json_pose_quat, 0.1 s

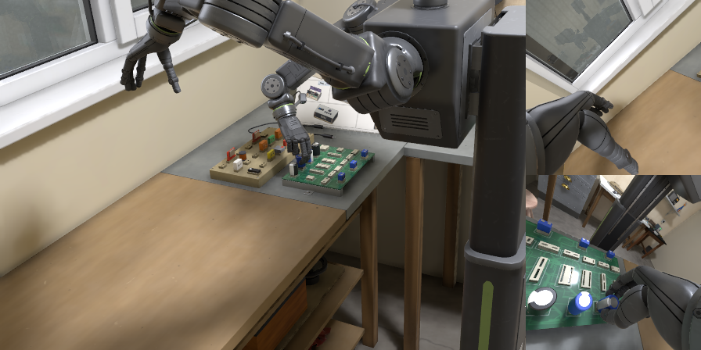R 459 -209 56, 2 -1 -100, -84 54 -2, 17, tips 13 23 104, 20 53 105, 5 53 105, -8 35 47, -18 35 43. L 502 267 416, 0 0 -100, -100 0 0, 81, tips 13 10 103, 18 -89 104, 3 -90 105, -11 -90 102, -24 -88 86. Base. Camera -308 1170 796, 49 -75 -44, -86 -51 -9
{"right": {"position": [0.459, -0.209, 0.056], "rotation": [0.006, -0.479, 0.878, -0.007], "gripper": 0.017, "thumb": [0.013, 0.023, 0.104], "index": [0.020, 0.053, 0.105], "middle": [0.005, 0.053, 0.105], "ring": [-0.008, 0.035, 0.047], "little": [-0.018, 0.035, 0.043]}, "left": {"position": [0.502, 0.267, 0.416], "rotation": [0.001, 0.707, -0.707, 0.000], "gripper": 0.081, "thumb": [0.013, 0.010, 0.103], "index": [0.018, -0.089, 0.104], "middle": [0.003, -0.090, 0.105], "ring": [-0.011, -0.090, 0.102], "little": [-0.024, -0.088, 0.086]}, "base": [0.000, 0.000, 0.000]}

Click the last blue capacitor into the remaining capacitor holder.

{"right": {"position": [0.458, -0.209, 0.043], "rotation": [0.005, -0.479, 0.878, -0.007], "gripper": 0.001, "thumb": [0.016, 0.052, 0.092], "index": [0.018, 0.039, 0.100], "middle": [0.004, 0.040, 0.099], "ring": [-0.009, 0.036, 0.047], "little": [-0.018, 0.035, 0.044]}}
